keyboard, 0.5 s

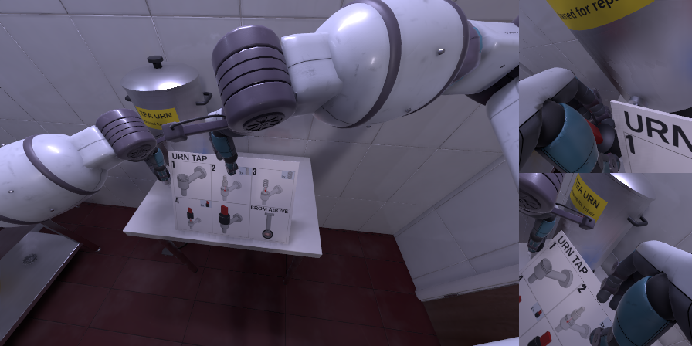R -79 293 313, -3 100 5, -40 -5 92, 36, tips 21 30 153, 33 86 154, 9 87 154. L -343 440 409, 0 100 -1, 67 -1 -74, 32, tips 21 -32 153, 34 -84 155, 9 -83 154. Base. Camera 628, 0 74 68, 100 0 0

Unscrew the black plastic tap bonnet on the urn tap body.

L> d1 f2 w2 e2 z2 thumb -3 23 6 index 2 -15 4 middle 0 -12 4
